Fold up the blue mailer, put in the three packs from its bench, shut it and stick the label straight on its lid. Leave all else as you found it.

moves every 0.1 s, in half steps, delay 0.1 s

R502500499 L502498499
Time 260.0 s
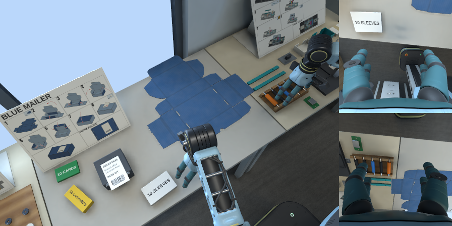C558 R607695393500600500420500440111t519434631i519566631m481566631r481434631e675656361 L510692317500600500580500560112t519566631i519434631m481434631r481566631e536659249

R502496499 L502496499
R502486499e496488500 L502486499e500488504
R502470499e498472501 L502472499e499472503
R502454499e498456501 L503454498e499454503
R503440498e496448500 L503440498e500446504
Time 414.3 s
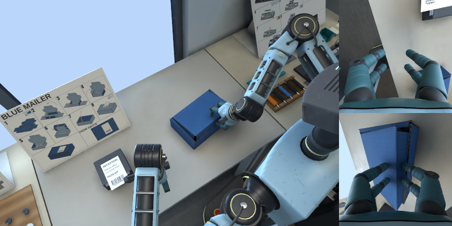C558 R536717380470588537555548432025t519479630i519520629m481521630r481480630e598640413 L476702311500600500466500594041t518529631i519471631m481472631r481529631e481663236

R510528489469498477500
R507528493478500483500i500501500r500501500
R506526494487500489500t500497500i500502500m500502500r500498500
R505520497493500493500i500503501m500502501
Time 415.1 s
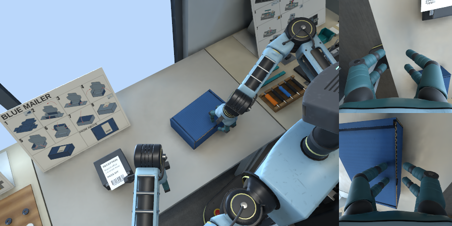C558 R538723377484597520561526425031t519476631i519524631m481523631r481478630e600647416 L476702311500600500466500594041t518529631i519471631m481472631r481529631e481663236

Rr500496501
Rt500499500r500499500
Rr500501500
R503500501 L504498502
Rt500499500
R503500501
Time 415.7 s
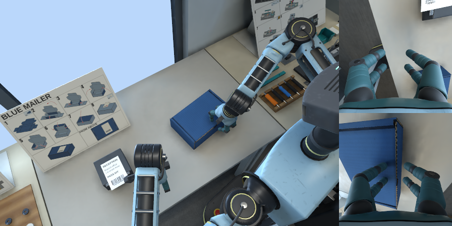C558 R538724378484597520561526425033t519475631i519525631m481525631r481474631e600647416 L476702311500600500466500594041t518529631i519471631m481472631r481529631e481663236

hold
L504498500
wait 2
R496472512t500498500i500503500m500503500r500498500 L475504508518498510500
R491446527501500502500t500497500i500504500m500504500r500497500 L444508516538494519500
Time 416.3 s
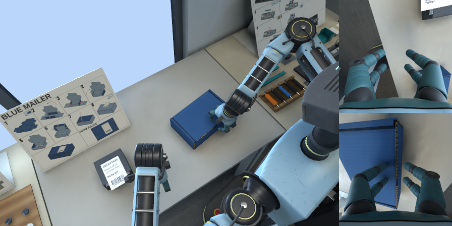C558 R538724378484597520561526425034t519475631i519525631m481525631r481475631e600647416 L477702311500600500466500594041t518529631i519471631m481472631r481529631e481663236

R494432555i500503500 L415512522557492528500
R505438581502500503500 L401514526567490532500
R516450603505500504500 L395514527573490535500
R522458616506500506500 L391516529574490537500e574510445
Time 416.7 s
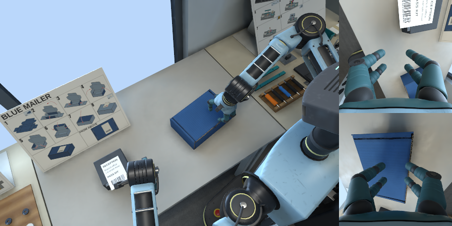C558 R537714387483596521561527425040t519472631i519528631m481528631r481472631e606644418 L463704316486595530464467588042t518529631i519471631m481471631r481529631e489663228

R524462619 L388516529577488537500e563514457
R524462616507500503500 L387518527578488539500e543518471
R524462616507500503500 L387518527578488539500
R523464615508500505500 L392518526575488538500
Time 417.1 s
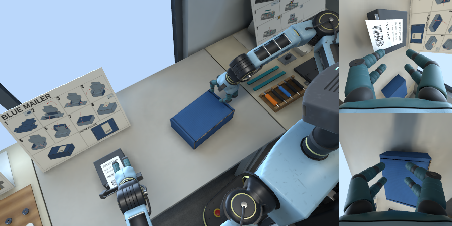C558 R540707406480595523561530426040t519472631i519528631m481528631r481472631e621645421 L444707322467570564470428563042t518529631i519471631m481471631r481529631e499665221

R523468603 L406516523566490535500
R519474585507502503500 L422514518554490528500
R515482554 L450510510535494519500
hold
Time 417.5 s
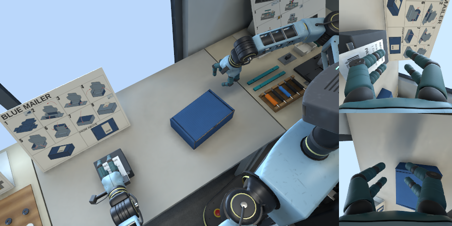C558 R543702423479594526560533427040t519472631i519528631m481528631r481472631e630646421 L428709327454537581482407532042t518529631i519471631m481471631r481529631e497667222

L491500496508498505500
R503498501
hold
hold
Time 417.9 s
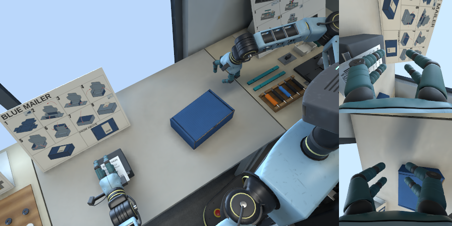C558 R544701425479594527559534427040t519472631i519528631m481528631r481472631e632646421 L426709327452531582484405527042t518529631i519471631m481471631r481529631e495667224

L502498499
R502500499
Re499494498
hold
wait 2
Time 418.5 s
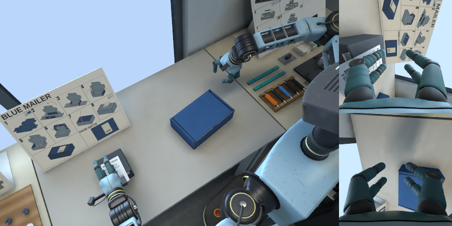C558 R544702425478594527559535427040t519472631i519528631m481528631r481472631e632646421 L426709327452531582484405527042t518529631i519471631m481471631r481529631e495666224

hold
B496500500
B484501500
B468502499
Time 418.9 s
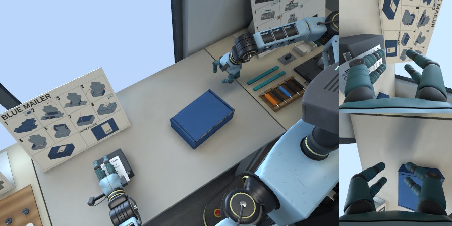C558 R544702424479594527559534427040t519472631i519528631m481528631r481472631e632645420 L426710327452531582484405527042t518529631i519471631m481471631r481529631e495666223

B454502499
B448502499
B450502499
B460502499
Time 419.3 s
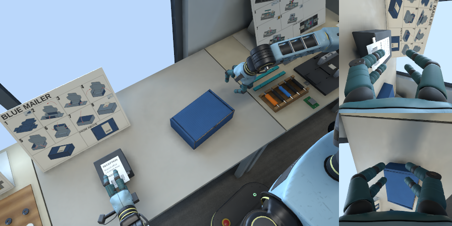C558 R557701408478594527559535427040t519472631i519528631m481529631r481472631e643645407 L438709311452530582485405526042t518529631i519471631m481471631r481529631e506666210

B476502500
hold
hold
hold
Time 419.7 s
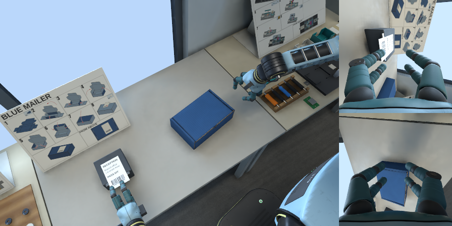C558 R561701402478594527559535427040t519472631i519528631m481529631r481472631e649645398 L443709304452531582485405527042t518529631i519471631m481471631r481529631e511666201

hold
hold
hold
hold
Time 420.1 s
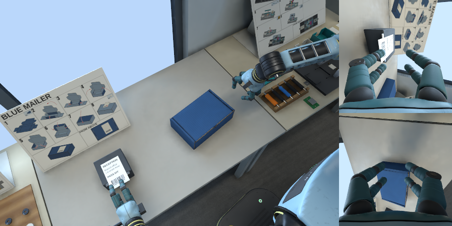C558 R561701402479594527559535427040t519472631i519528631m481529631r481472631e649645398 L443709305452531582485405527042t518529631i519471631m481471631r481529631e511666201

hold
hold
hold
hold
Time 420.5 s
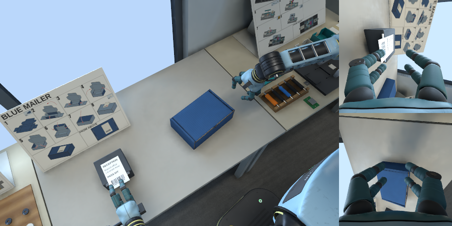C558 R561702402479594527559534427040t519472631i519528631m481529631r481472631e649645398 L442709305452531582485405527042t518529631i519471631m481471631r481529631e511666201

L501512502507500503500t500494500i500505500m500506500r500495500
L500528507511500507500
L499544510518500510500t500494500i500505500m500506500r500495500
L499552510522500512500t500494500i500505500m500506500r500495500
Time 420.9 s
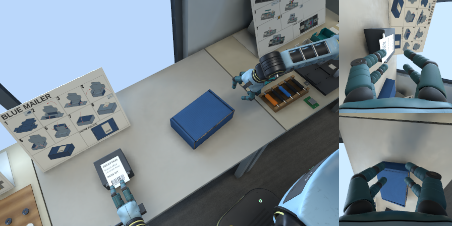C558 R561702402479594527559534427040t519472631i519528631m481529631r481472631e649645398 L442712306452527583487404523033t518524631i519475631m481476631r481525631e510667202

L499556510523500514500t500494500i500505500m500506500r500495500
L498554513523500514500t500494500i500505500m500506500r500495500
L492544521520500514500t500494500i500505500m500506500r500495500
L486534530516500511500t500494500i500505500m500506500r500495500
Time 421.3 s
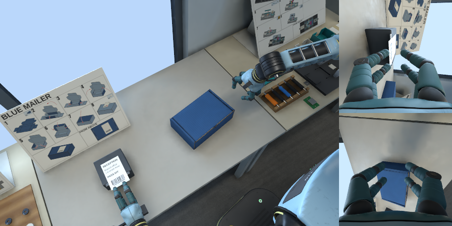C558 R561702402479594527559534427040t519472631i519528631m481529631r481472631e649645398 L442719308451514586493401512022t518518631i519479631m481482631r481520631e504668208

L483520534511500507500t500494500i500505500m500506500r500495500
L484510531508498505500t500494500i500505500m500506500r500495500
L492502521t500494500i500505500m500506500r500495500
Lt500494500i500505500m500506500r500495500
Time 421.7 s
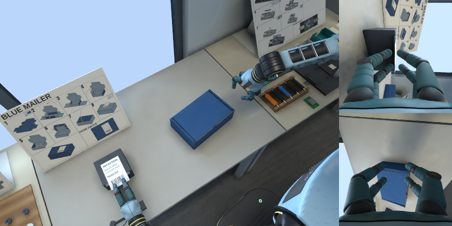C558 R561702402479594527559534427040t519472631i519528631m481529631r481472631e649645398 L439724313450504587498400504009t518510631i519485631m481488631r481515631e496670216

L501498502i500505500m500506500r500495500
L502498499500500500500t500499500i500505500r500495500
Lt500500499i500505500r500495500
Li500505500m500501499r500499500
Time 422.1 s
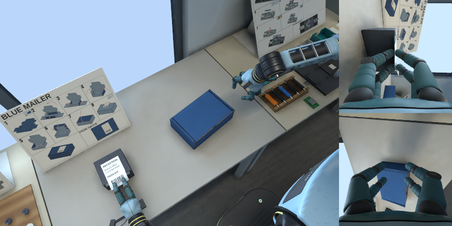C558 R561702402479594527559535427040t519472631i519528631m481529631r481472631e649645398 L438724314450503586498400503000t518506632i519491631m481494632r481510631e495670218

Lt500494498i500504498m500507497r500495498
Lt500489496i500510495m500514493r500489494
Lt500485493i500516491m500520489r500482490
Li500517490m500521488r500482490
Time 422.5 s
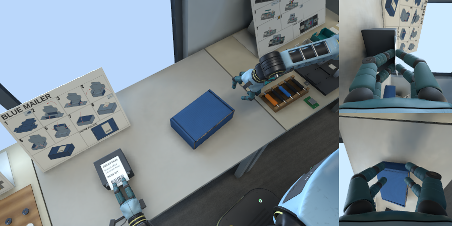C558 R561702402479594527559534427040t519472631i519528631m481529631r481472631e649645398 L438724314450503586498400503000t518505631i519493631m481495632r481507631e495670218

Lt500486493r500483491
hold
Li500516491
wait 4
L502498496
hold
hold
L506456499498500497500
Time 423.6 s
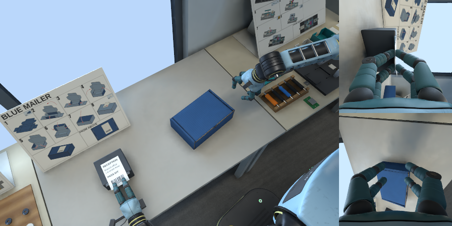C558 R561702402479594527559534427040t519472631i519528631m481529631r481472631e649645398 L438724314450503586499400503000t518505631i519494630m481495631r481506630e495670218

L510416505492498495500
L528400518487494489500
L548412532481492488500
Re500500500 L566434546479492485500e514476484
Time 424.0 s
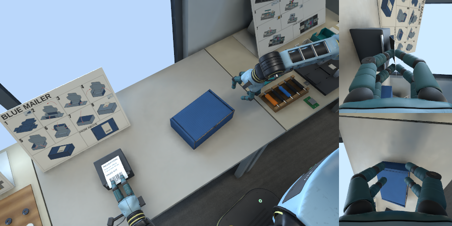C558 R561702402479594527559534427040t519472631i519528631m481529631r481472631e649645398 L439715315448508585496400507000t518504631i519493631m481496631r481507630e500669212

Re500498500 L578450558476492484500i500518490e496468505
Re500500500 L583462562474492481500e482468520
L591466568470490478500
L601468572469488477500
